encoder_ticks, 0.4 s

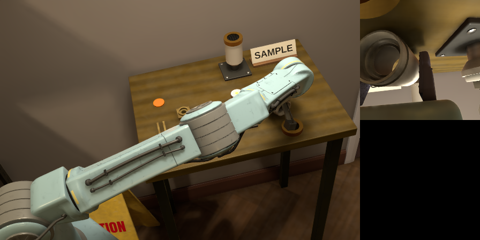R joints 36 77 50 51 -42 73 -102, 743 -139 29, 15 47 -87, -95 31 0, 64. Torso joints 531. Camera -33 -602 922, 48 51 -71, 63 -77 -13
2460,2928,2615,2624,1570,2884,884,64,531

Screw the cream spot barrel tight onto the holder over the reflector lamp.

2457,2940,2621,2599,1576,2903,864,13,531
